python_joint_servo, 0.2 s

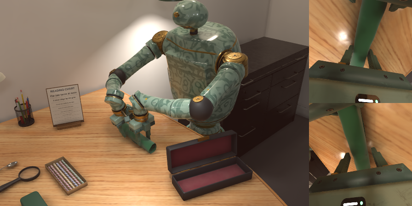R joints 73 14 -68 83 127 -137 26, 474 -56 786, -31 0 -95, 95 0 -31, 62. L joints 91 21 -96 98 111 -99 19, 469 51 781, -6 0 -100, -100 0 6, 41. Torso joints 223. Base. Camera 1132 997 1584, -54 -70 -47, -78 62 -3
right.servo_j([1.281, 0.252, -1.187, 1.449, 2.222, -2.386, 0.445])
right.gripper.move(0.062)
left.servo_j([1.596, 0.358, -1.671, 1.710, 1.942, -1.733, 0.327])
left.gripper.move(0.041)
torso.move(0.223)
base.move(0.000, 0.000, 0.000)

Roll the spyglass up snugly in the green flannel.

right.servo_j([1.196, 0.319, -1.165, 1.734, 1.884, -2.305, 0.498])
left.servo_j([1.588, 0.266, -1.660, 1.378, 2.308, -1.870, 0.126])
left.gripper.move(0.032)
